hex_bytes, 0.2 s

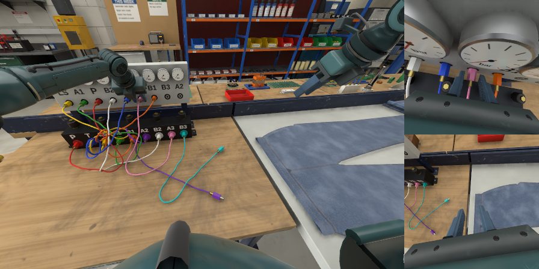R 305 154 394, -20 85 49, 92 -1 39, 32. L -280 258 568, -7 81 58, 99 -1 13, 32. Base. Camera 455, 0 63 77, 100 0 0

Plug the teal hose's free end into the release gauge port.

800800800800800800B4B7EF81D7437F87FE80CC2D800800800
